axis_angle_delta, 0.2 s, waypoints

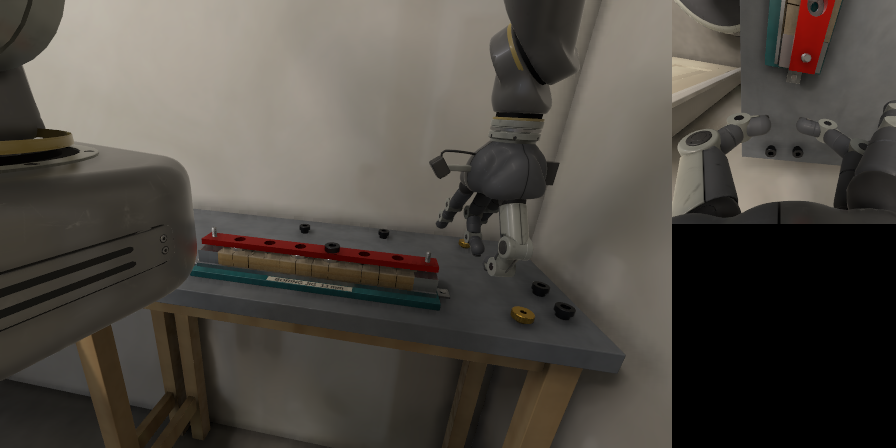R 492 -282 75, 3 0 -100, 91 41 2, 31, tips 0 -28 158, 30 125 157, 0 26 160, -30 124 157. Base. Camera 15 -262 268, 85 41 -33, 45 -89 5

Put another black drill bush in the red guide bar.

position: 1.5 -5.8 -0.8; rotation: 0.03 -0.02 1.00 14.0; gripper: 3.1; thumb: 0.0 0.0 0.0; index: 0.0 0.0 0.0; middle: 0.0 0.0 0.0; ring: 0.0 0.0 0.0
base: 0.0 0.0 0.0
